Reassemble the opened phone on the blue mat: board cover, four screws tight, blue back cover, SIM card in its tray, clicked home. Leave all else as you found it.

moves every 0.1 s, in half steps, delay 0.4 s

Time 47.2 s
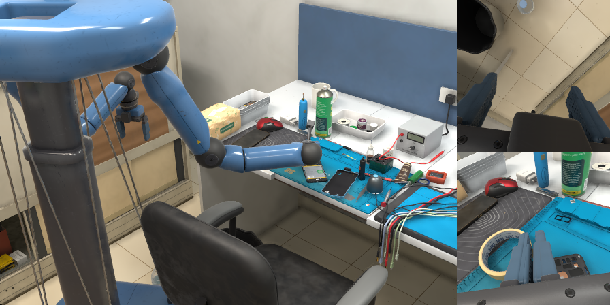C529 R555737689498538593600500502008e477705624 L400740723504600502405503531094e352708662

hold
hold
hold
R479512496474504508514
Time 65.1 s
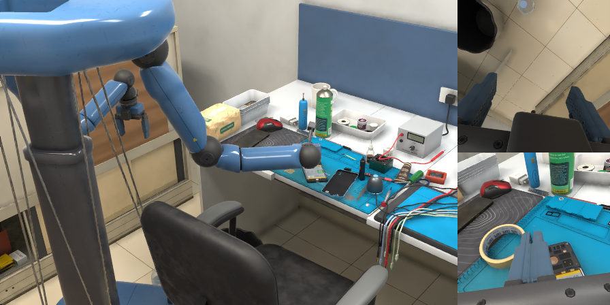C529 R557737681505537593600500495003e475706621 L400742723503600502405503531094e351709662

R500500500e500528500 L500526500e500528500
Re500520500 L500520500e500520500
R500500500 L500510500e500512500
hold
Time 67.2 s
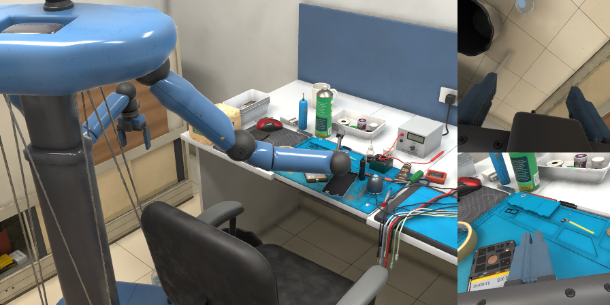C529 R580744680505538593600500495003e501701622 L400752723503600502405503531094e351719662

R438504499
R442506498
R449508497
R459508498
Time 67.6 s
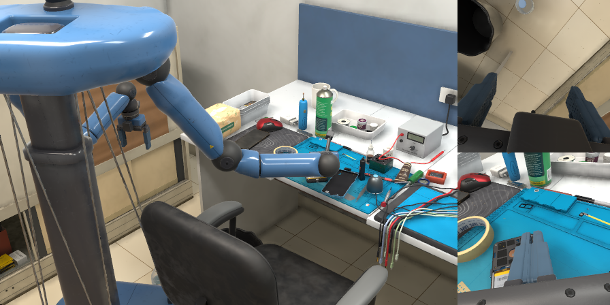C529 R568745679505538592600500495003e486711621 L400752723503600502405503531094e351719662

R476512498
R492514500
R500510500
hold
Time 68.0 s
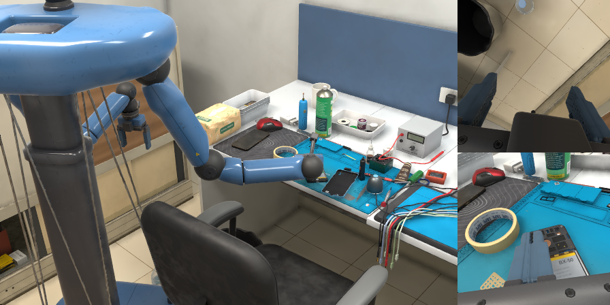C529 R557746679505538592600500495003e475717621 L400752723503600502405503531094e351719662

R500500500
hold
hold
R500502500
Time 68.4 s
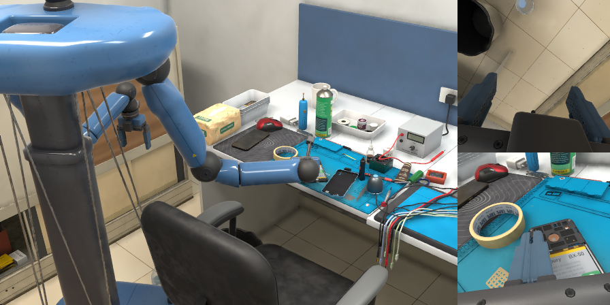C529 R556749679505538593600500495003e474717621 L400753723503600502405503531094e351719662

R500504500
hold
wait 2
R500500500500500500507
hold
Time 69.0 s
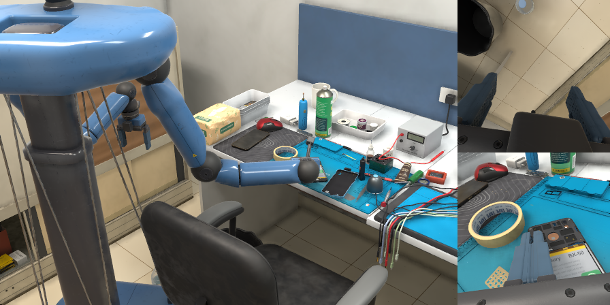C529 R556749679505538593600500495003e474717621 L400753723503600502405503531094e351719662

hold
hold
hold
hold
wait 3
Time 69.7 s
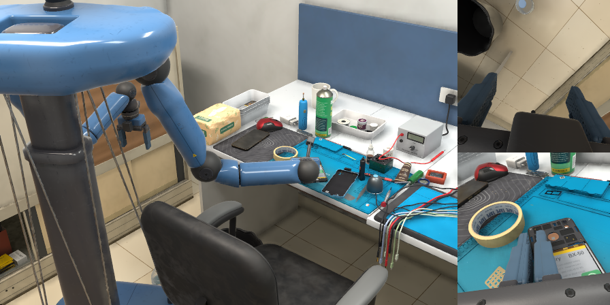C529 R556749679505538593600500495009e474717621 L400753723503600502405503531094e351719662

hold
R500484494
R504472490496498496509
R524470502479492476500
R545476520462486453500
R558478530455482443500
R561478530451478444500
R561478530448472447500
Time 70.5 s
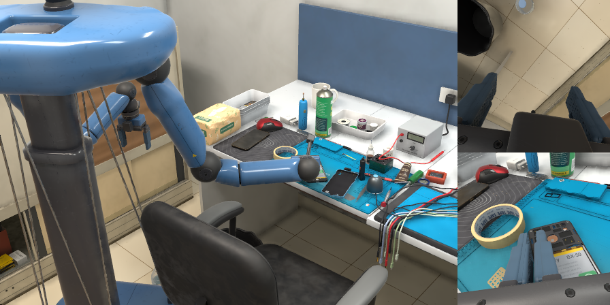C529 R557746677505541591600496496012e475717621 L400753723503600502405503531094e351719662

R561478530445468450500
R561476527444464454500
R561476527444462460500
R559476526444460466500
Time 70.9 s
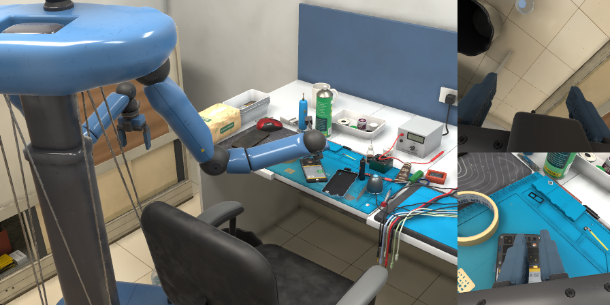C529 R569741684514566574589459520018e485712628 L400753723503600502405503531094e351719662

R559474526441456468500
R559472526441454474500
R556472526441456480500
R544478519452464488500
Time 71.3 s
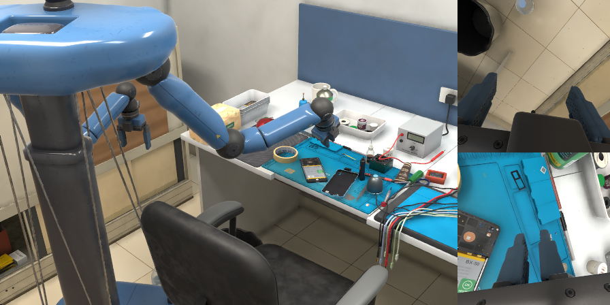C529 R583736690522586546561451562018e497701640 L400752723503600502405503531094e351719662

R531484514466474494500
R527488510472480494500
R525486512473480496500
R518488507479484498500
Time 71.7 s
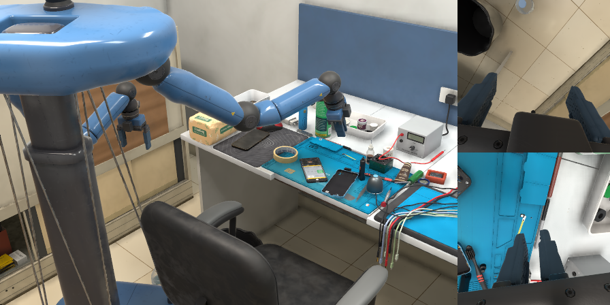C529 R595730696528595515527477594018e509682654 L400753723503600502405503531094e351719662

R507492504490492498500
R500500500
hold
hold
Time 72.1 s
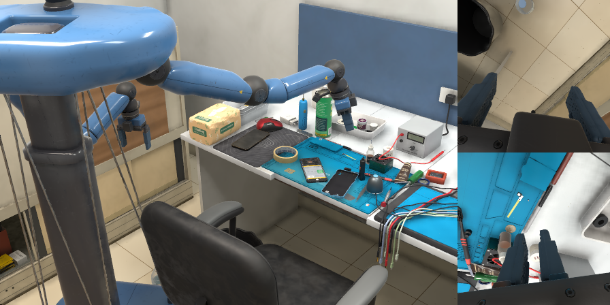C529 R601727699530595499510498599018e515664661 L400752723503600502405503531094e351719662

hold
hold
R500502500 L500504500
R500514500e501510501 L500516500e500516500
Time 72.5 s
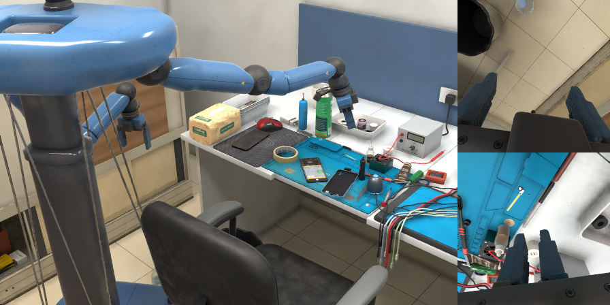C529 R602727699530595497508500600018e515664661 L400753723503600502405503531094e351719662

R500530500e501530501 L499532499e500534500
R500546500e500540500 L499544499e499544499
R500554500e501536501 L500552500e499542499
R500546500e501534501 L500546500e499540499
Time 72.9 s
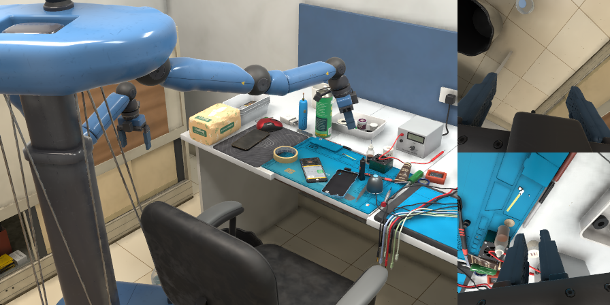C529 R602728699531595497508500600018e515664661 L400754723504600502405503531094e351720662

R500538500e500536500 L500538500e500540500
R500534500e500540500 L500534500e501540501
R499540499e500542500 L500540500e500540500
R500536500e500540500 L500536500e501538501
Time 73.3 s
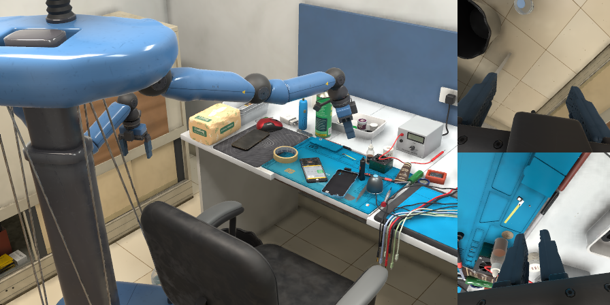C529 R602739699530595497509500600018e515673661 L400765723503600502405503531094e351730661

R500524500e499542499 L500524500e503536503
hold
hold
hold
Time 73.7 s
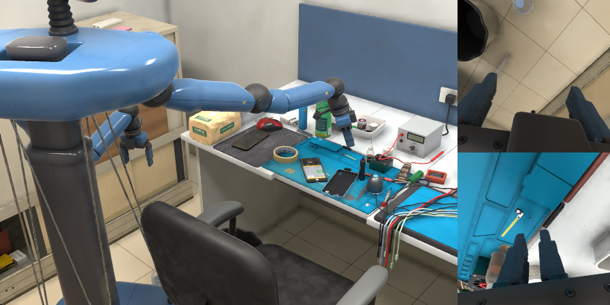C529 R602748699530595497509500600018e515682661 L400773723503600502405503531094e351738661

hold
hold
R500510500500494500490
R499518499500490500500
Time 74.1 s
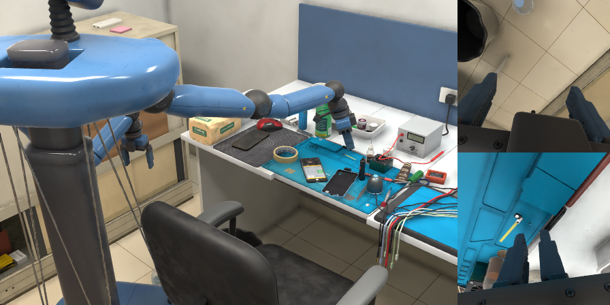C529 R602749699530595497508500600018e515685661 L400774723503600502405503531094e351741662

R500518497500490500500
R501514499500492500500
R500512500
R500508500
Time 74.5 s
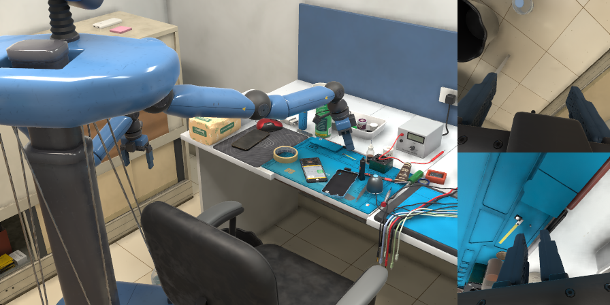C529 R602751699530595498505500600017e514686661 L400774723503600502405503531094e351741662

R500504500
hold
hold
R500504500500500500503
